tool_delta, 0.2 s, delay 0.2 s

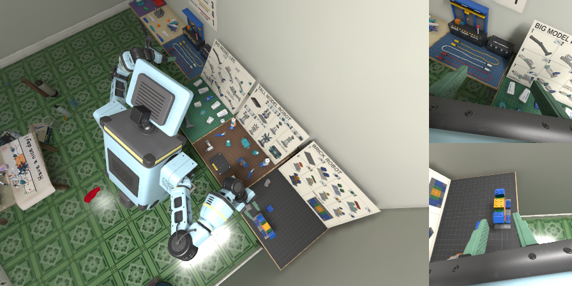R 155 1012 14, 51 68 -53, -72 0 -70, 42. L -321 901 917, 53 58 62, 77 0 -64, 110. Base. Camera 1223, -3 94 35, 100 4 0

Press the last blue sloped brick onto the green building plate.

R500501492501500499500 L500501500 B500500500
